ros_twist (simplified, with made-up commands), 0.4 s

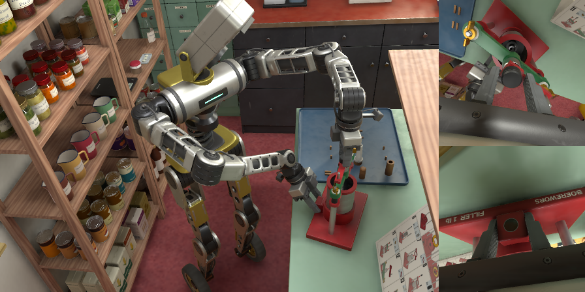R 484 120 919, 51 26 -82, -45 89 0, 39. L 545 151 1157, 0 -1 -100, 80 -60 0, 38. Base. Camera 1108 -613 2031, -65 39 -65, 60 79 -11

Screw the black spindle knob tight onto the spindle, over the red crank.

right_twist: {linear: {x: 0.000, y: 0.000, z: 0.000}, angular: {x: 0.00, y: 0.00, z: 0.00}}
right_gripper: {position: 0.027}
left_twist: {linear: {x: -0.001, y: 0.001, z: 0.000}, angular: {x: 0.00, y: 0.00, z: 2.01}}
left_gripper: {position: 0.038}
cmd_vel: {linear: {x: 0.000, y: 0.000}, angular: {z: 0.000}}
